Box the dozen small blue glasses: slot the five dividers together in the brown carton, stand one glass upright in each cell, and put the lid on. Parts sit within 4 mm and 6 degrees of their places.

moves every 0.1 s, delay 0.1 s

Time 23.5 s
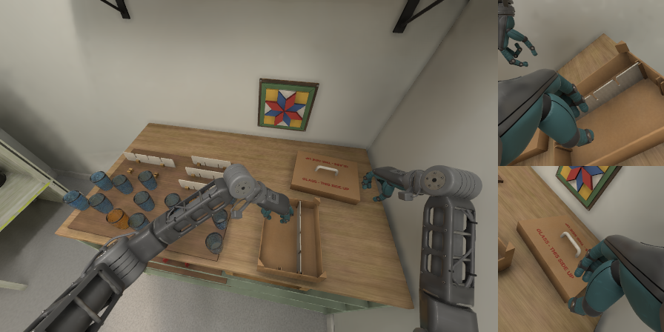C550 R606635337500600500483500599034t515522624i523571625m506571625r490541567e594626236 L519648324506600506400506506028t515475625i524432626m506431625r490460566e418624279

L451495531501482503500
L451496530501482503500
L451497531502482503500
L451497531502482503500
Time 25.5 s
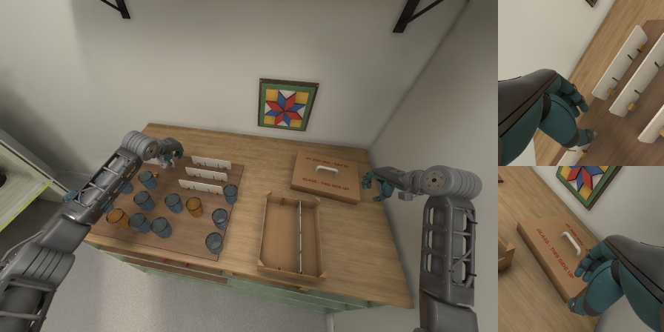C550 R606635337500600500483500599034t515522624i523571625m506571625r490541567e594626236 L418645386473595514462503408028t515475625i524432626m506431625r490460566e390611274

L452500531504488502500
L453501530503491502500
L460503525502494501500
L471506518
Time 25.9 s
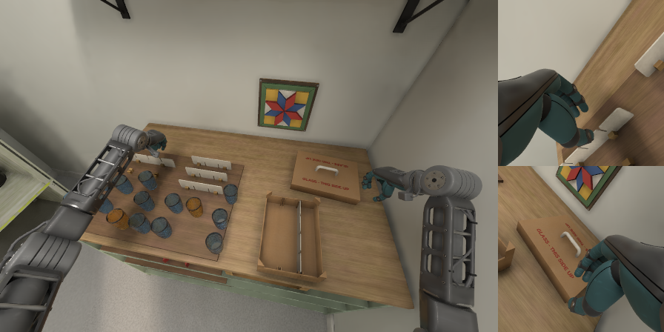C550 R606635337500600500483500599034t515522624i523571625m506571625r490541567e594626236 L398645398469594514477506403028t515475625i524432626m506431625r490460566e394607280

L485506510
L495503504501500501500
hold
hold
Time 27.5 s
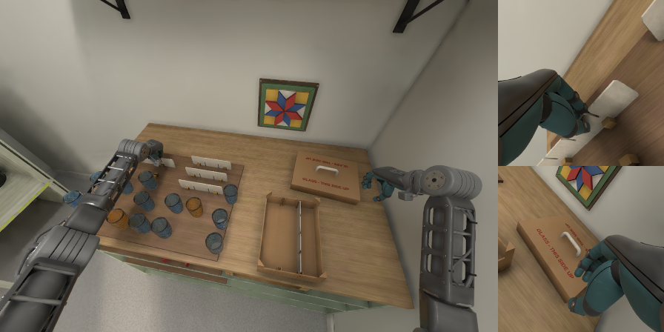C550 R606635337500600500483500599034t515522624i523571625m506571625r490541567e594626236 L392663401468594514478508403000t515462625i524447626m506447626r490460566e400610281

Lt504471486i496514493m499511492r500500497
Lt504470485i496515493m499512492r500500497
Lt504472486i496516493r500500497
Lr500500497
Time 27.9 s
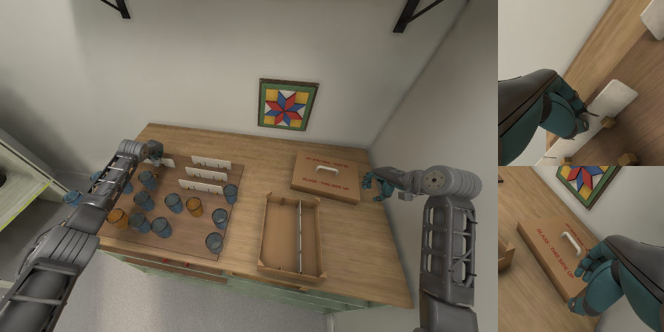C550 R606635337500600500483500599034t515522624i523571625m506571625r490541567e594626236 L392664401468594514478507403000t514459624i524447625m505447624r490460563e400610281

Lm500513493
Lr500503498
hold
hold
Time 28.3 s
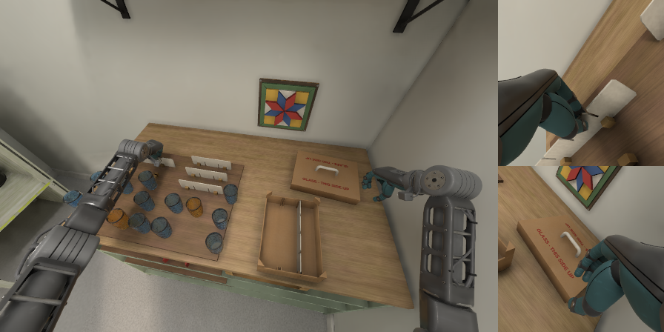C550 R606635337500600500483500599034t515522624i523571625m506571625r490541567e594626236 L392664401468594514478507403000t513459623i518447625m504447624r490461560e400610281

hold
hold
Li501517492
hold
hold
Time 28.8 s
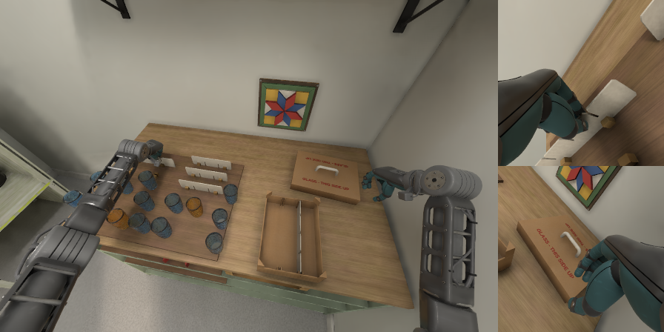C550 R606635337500600500483500599034t515522624i523571625m506571625r490541567e594626236 L392664401468594514478507403000t514459624i523447626m504447624r490462559e400610282

hold
hold
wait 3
L501500499
Li495511495
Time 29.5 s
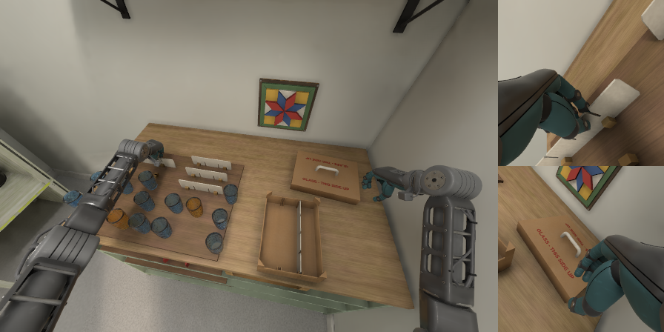C550 R606635337500600500483500599034t515522624i523571625m506571625r490541567e594626236 L392663401468594514478508403000t516460624i527449625m504448624r490462559e400610281

hold
hold
L500491499
L501480498
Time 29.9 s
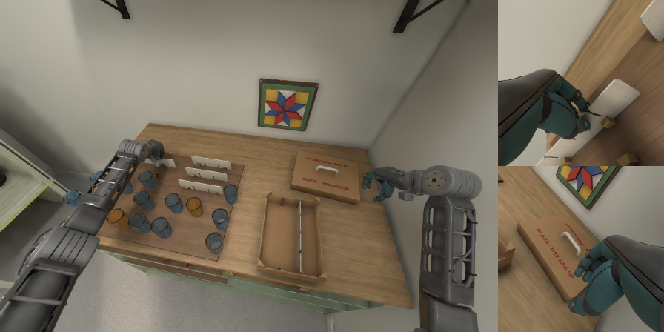C550 R606635337500600500483500599034t515522624i523571625m506571625r490541567e594626236 L393663401468594514478507403000t516460624i528448625m504447624r490462559e400610281

L508466494
L518460486500501500500e478496490
L531462477500504500500e476499485
L540471470499507500500
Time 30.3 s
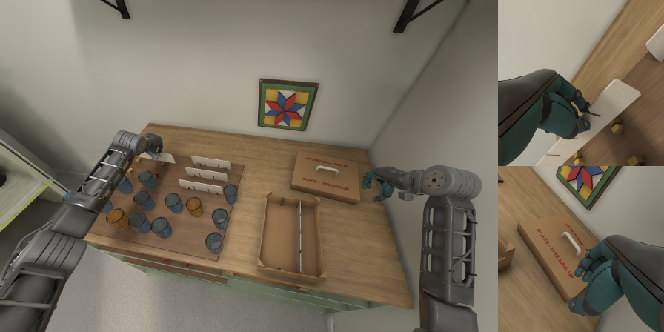C550 R606635337500600500483500599034t515522624i523571625m506571625r490541567e594626236 L399648396468593516476508403000t516460624i528448625m504447625r490462559e392609277

L547479467499511499500
L548485465499515499500
L548489464500517500500
L548492464500518500500
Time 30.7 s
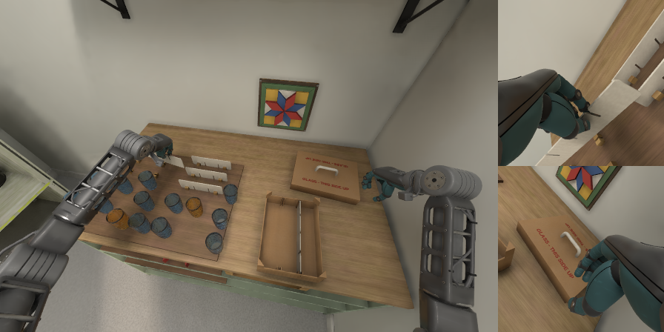C550 R605635337500600500483500599034t515522624i523571625m506571625r490541567e594626236 L418641383471593521459508409000t516460624i528448625m504447625r490462559e385611270

L550493464499519499500
L550494464499519499500
L549496464499519500500
L549498464500519500500
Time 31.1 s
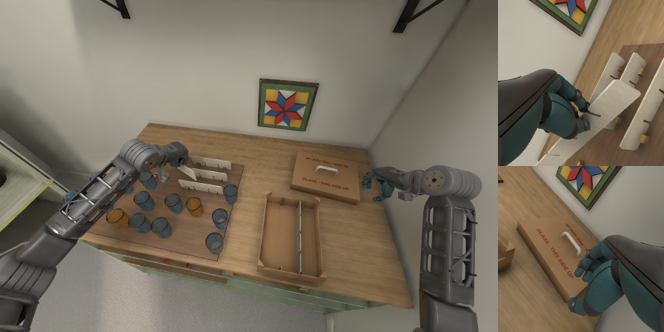C550 R606635337500600500483500599034t515522624i523571625m506571625r490541567e594626236 L438638369477593527437507423000t516460624i528448625m504447625r490462559e382612266

L549498465500519499500
L549498465499519499500
L548499465499519500500
L548500465500519500500
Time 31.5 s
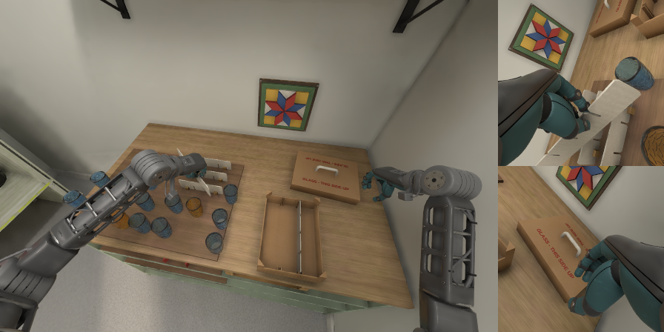C550 R606635337500600500483500599034t515522624i523571625m506571625r490541567e594626236 L458638355485594532419507442000t516460624i528448625m504447625r490462559e383614265

L549500465500518499500
L549500465499518499500
L548499465499519500500
L548499465500519500500
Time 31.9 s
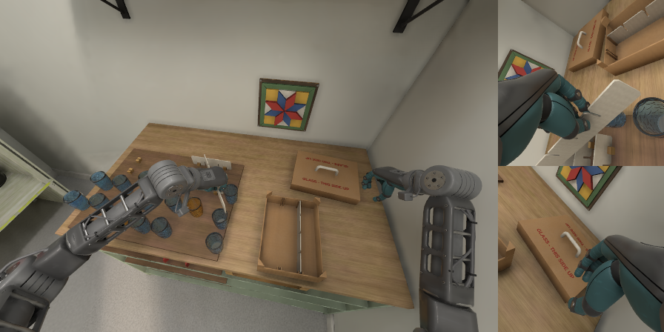C550 R606635337500600500483500599034t515522624i523571625m506571625r490541567e594626236 L476638343493594534408507461000t516460624i528448625m504447625r490462559e386616266

L548500465500519500500
L548500465500518500500
R500500500 L548499466500518499500
L548499465500518499500
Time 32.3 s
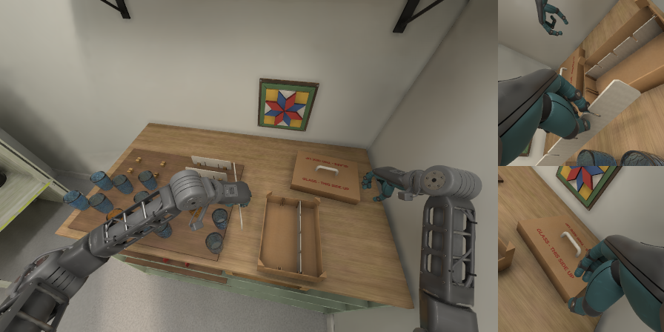C550 R606635337500600500483500599034t515522624i523571625m506571625r490541567e594626236 L498638327503594535401507489000t516460624i528448625m504447625r490462559e396621271

L548500466500518500500
L548500466500517500500
L549502466500514500500
L546505467499511500500
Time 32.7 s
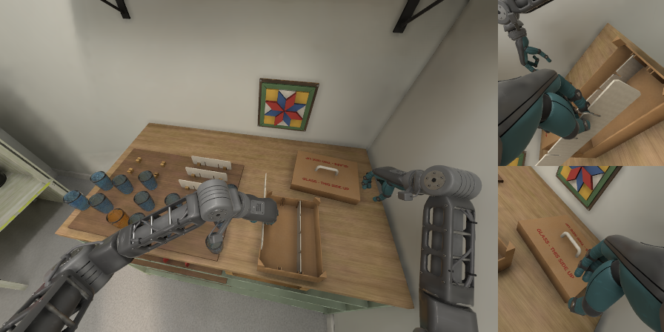C550 R606635337500600500483500599034t515522624i523571625m506571625r490541567e594626236 L518638313511593534401507512000t516460624i528448625m504447625r490462559e409624276

L536512474499507500500
L522518484
L509514493500501499500
L503506498
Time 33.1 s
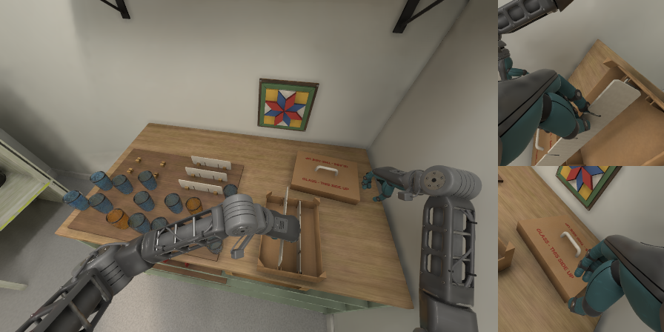C550 R606635337500600500483500599034t515522624i523571625m506571625r490541567e594626236 L528643306513594532402507518000t516460624i528448625m504447625r490462559e417627276

hold
L500500501
hold
hold
hold
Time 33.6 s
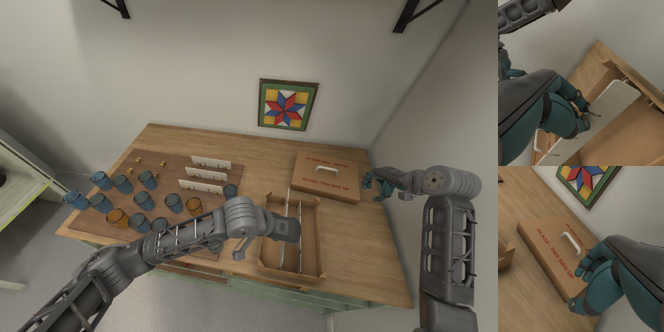C550 R605635337500600500483500599034t515522624i523571625m506571625r490541567e594626236 L529644306514594532402508519000t516460624i528448625m504447625r490462559e417627275

L499499500
hold
hold
hold
L500508501502498499500
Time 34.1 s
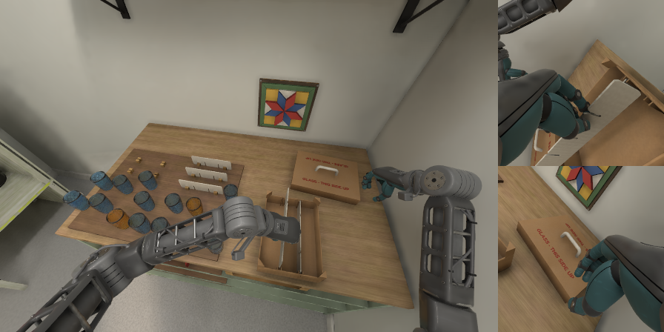C550 R606635337500600500483500599034t515522624i523571625m506571625r490541567e594626236 L528643306514594532402508519000t516460624i528448625m504447625r490462559e417627275

L500515501504496498500
L500518500503496498500
L501515499
L501513500
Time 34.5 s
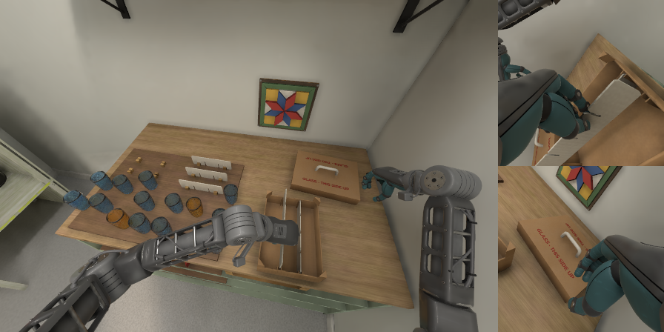C550 R606635337500600500483500599034t515522624i523571625m506571625r490541567e594626236 L529649306514592536402509515000t516460624i528448625m504447625r490462559e415630272

L500513500
L499513500
L500514500
L500515500
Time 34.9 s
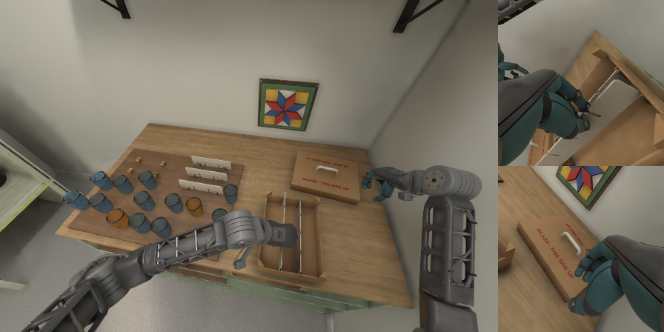C550 R605635337500600500483500599034t515522624i523571625m506571625r490541567e594626236 L528655306514592536402509515000t516460624i528448625m504447625r490462559e414631270

L501517500
L500517500
L500517500
L500515500
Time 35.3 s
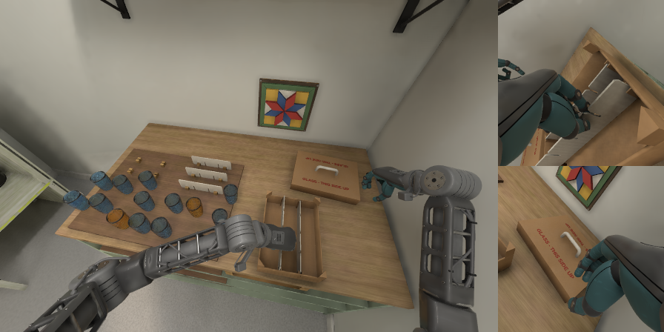C550 R606635337500600500483500599034t515522624i523571625m506571625r490541567e594626236 L529662306514592536402509515000t516460624i528448625m504447625r490462559e414633268

L500513500
L500507500
hold
hold
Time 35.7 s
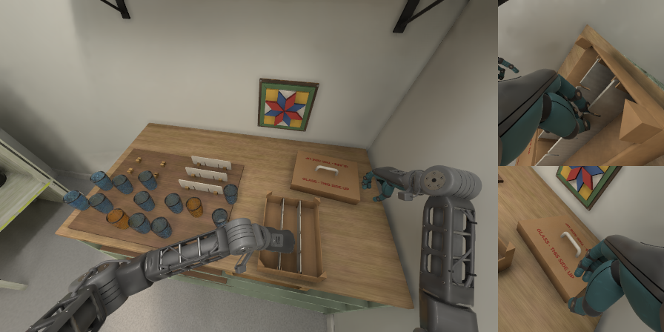C550 R606635337500600500483500599034t515522624i523571625m506571625r490541567e594626236 L529665306514592536402509515000t516460624i528448625m504447625r490462559e414634267

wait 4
Lt502473487
L500501500t501487495i497505498m500506497
L500502500t500501500i500499500m500499500
Lt500502500i501498500m500498500
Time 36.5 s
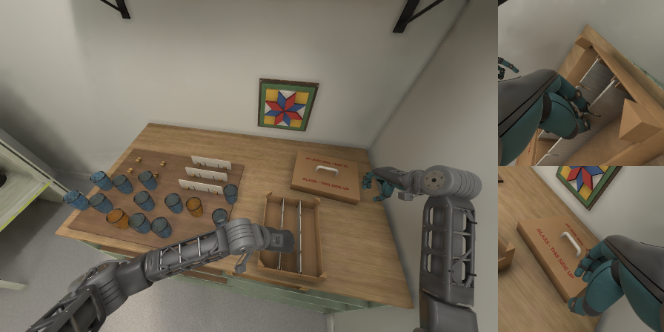C550 R606635337500600500483500599034t515522624i523571625m506571625r490541567e594626236 L528665306514592536402509515000t516460624i528448625m504447625r490462559e414634267

Lt500504500i501496500m500496500
Lt500511500i501487500m500488500r500499502
L500499500t499514500i499484500m501486500r500499504
L500490500t499510500i497489500m501491500r500499504
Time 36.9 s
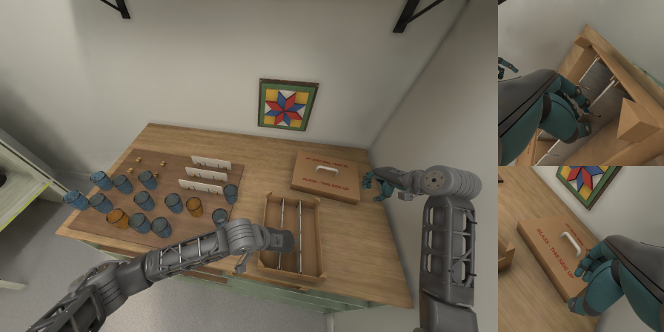C550 R606635337500600500483500599034t515522624i523571625m506571625r490541567e594626236 L528666306514592536402509515014t516468624i529439625m504438625r490462560e414634267

L498479502t499504500i496496500m501496500r500498504
L489468508500498499500i496500500m501499500r500498503
L479463516500495499500
L471468521499489498500
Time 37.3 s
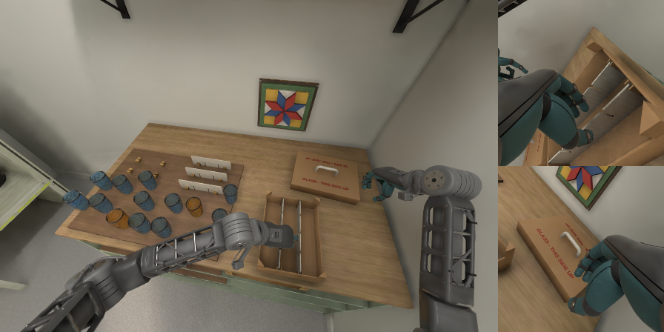C550 R606635337500600500483500599034t515522624i523571625m506571625r490541567e594626236 L524655309514592537401510512028t515475624i524432625m506431625r490460565e411630270

L469476523498485496500r500500501
L470485522498482495500
L471490522498481496500
L471493522498481496500
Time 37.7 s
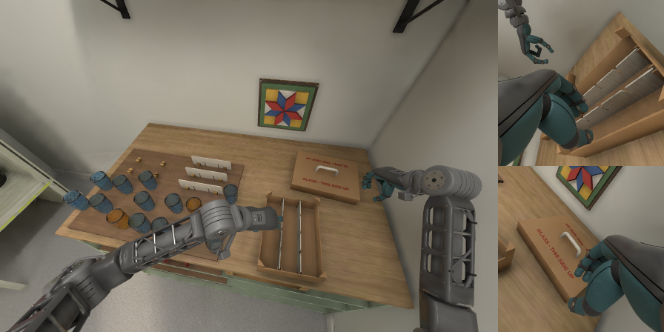C550 R605635337500600500483500599034t515522624i523571625m506571625r490541567e594626236 L514647317511592537402515492028t515475624i524432625m506431625r490460566e404629268

L471494522497482496500
L471495522497482496500
L471497523497481496500
L471498523497481496500
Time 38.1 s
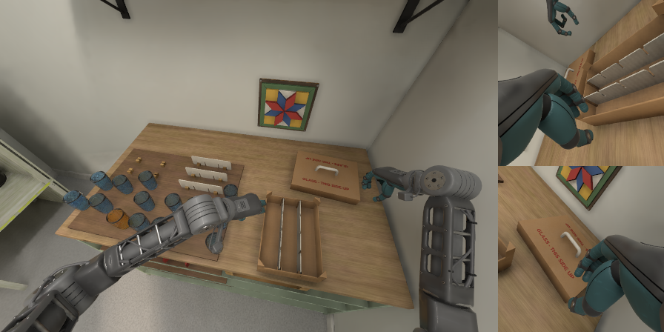C550 R606635337500600500483500599034t515522624i523571625m506571625r490541567e594626236 L500645327507593535409521463028t515475624i524432625m506431625r490460566e397629263

L471498523496482496500
L470499523496482497500
L470500523495482497500
L471500522495481497500
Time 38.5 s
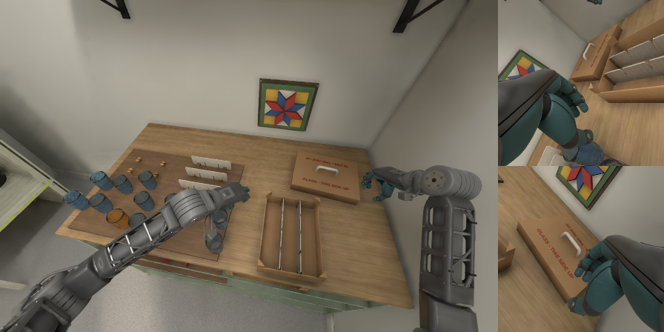C550 R606635337500600500483500599034t515522624i523571625m506571625r490541567e594626236 L489644335504595532421522443028t515475624i524432625m506431625r490460566e395629261

L471500523495482496500
L471500523495482497500
L470500523494482497500
L471499523494482497500
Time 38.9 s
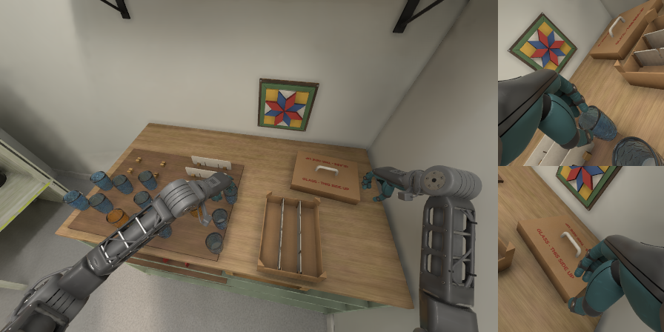C550 R605635337500600500483500599034t515522624i523571625m506571625r490541567e594626236 L476645345501597524442520421028t515475624i524432625m506431625r490460566e394629260

L470500524494482497500
L470500524494482497500
L470500524493482497500
L467500526493483497500
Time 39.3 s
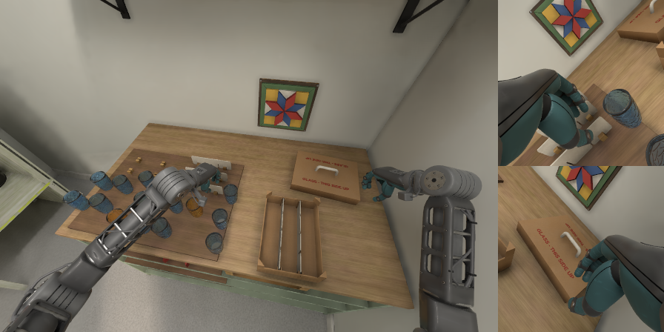C550 R605635337500600500483500599034t515522624i523571625m506571625r490541567e594626236 L464645354501599515464514408028t515475624i524432625m506431625r490460566e395629261

L465500527493484498500
L467503524495489499500
L474506520498494499500
L485506511
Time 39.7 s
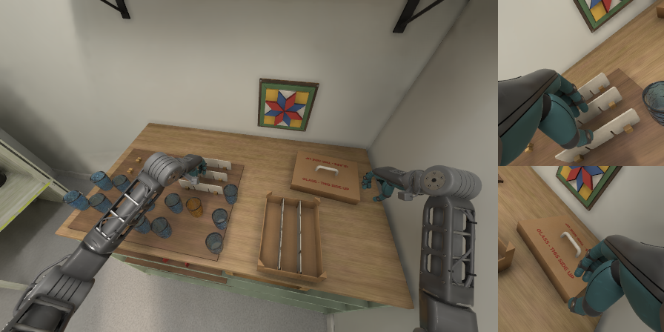C550 R606635337500600500483500599034t515522624i523571625m506571625r490541567e594626236 L452645362502600508479508402028t515475624i524432625m506431625r490460566e396627264

L494503504500499500500
L500500500
hold
hold
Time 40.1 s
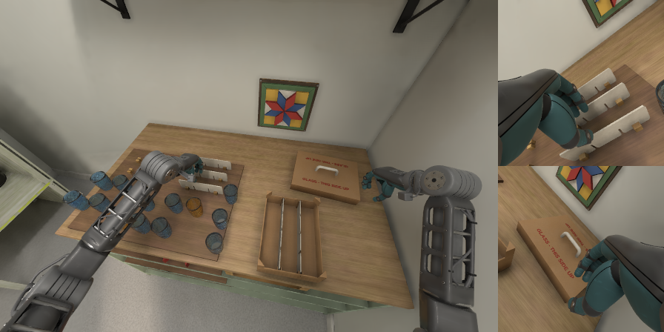C550 R606635337500600500483500599034t515522624i523571625m506571625r490541567e594626236 L449646364502600508481508402028t515475624i524432625m506431625r490460566e395626264

hold
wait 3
L500513501t500495500i500504500m500504500
L500525502
L500532501i500505500m500504500
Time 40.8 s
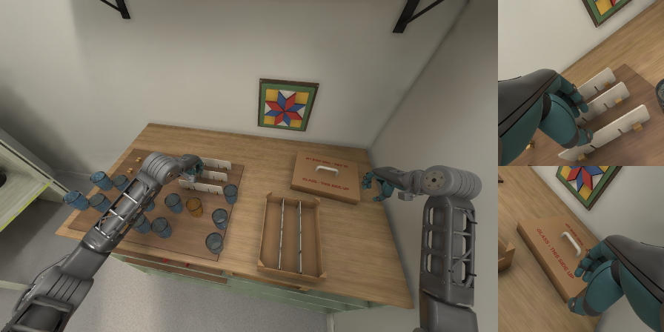C550 R605635337500600500483500599034t515522624i523571625m506571625r490541567e594626236 L449649364502600508481508402024t515473624i524434625m506433625r490460566e395627264

L500528501t500496500i500505500m500504500
L500523501i500505500m500504500
L501519500t500497500i500505500m500504500
L501514500t500496500i500505500m500504500
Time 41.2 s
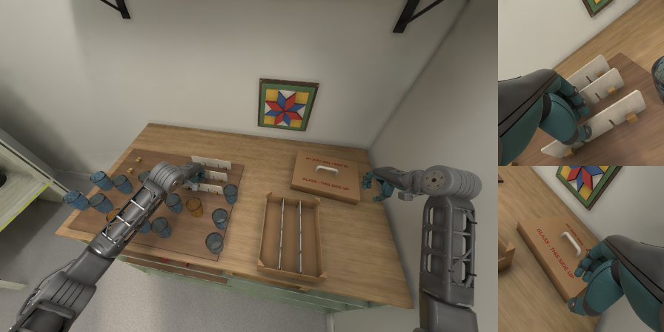C550 R606635337500600500483500599034t515522624i523571625m506571625r490541567e594626236 L450661365502600508481508402013t515468624i524441625m506439625r490460566e397630261

L500509500t500496500i500505500m500504500
L499504500t500496500i500505500m500504500
Lt500496500i500505500m500504500
Lt500496500i500504500m500504500
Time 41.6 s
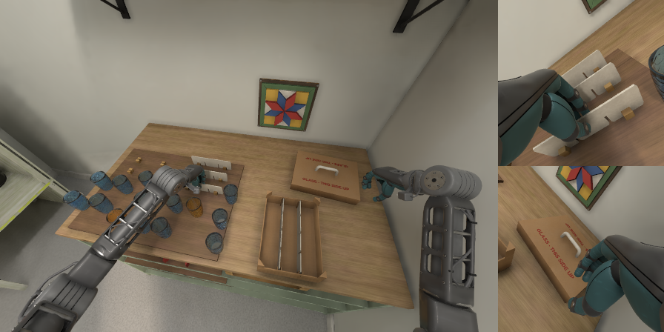C550 R606635337500600500483500599034t515522624i523571625m506571625r490541567e594626236 L450663365502600508481508402003t515463624i524446626m506444625r490460566e397631260

L500500500t500498500i499501500m500504500
Lt500501500m500505500
Lt501489496i498507497m500504498r500500499
Lt502477491i497513495m499508495r500500497
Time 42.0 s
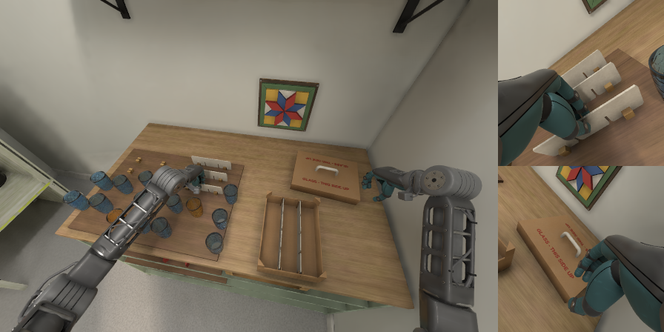C550 R606635337500600500483500599034t515522624i523571625m506571625r490541567e594626236 L450663365502600508481508402000t515463624i523448626m506448625r490460566e397631260

Lt504468485i496516493m499511492
Lt504470486r500500497
Lt504471486i496516493m499512493r500500497
Li498517492
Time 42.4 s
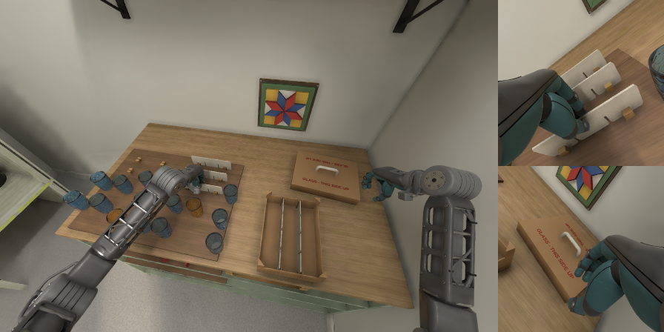C550 R606635337500600500483500599034t515522624i523571625m506571625r490541567e594626236 L450663365502600508481508402000t515460624i522448626m506448624r490460563e397631260

Lr500500497
hold
Lt504471486r500499497
hold
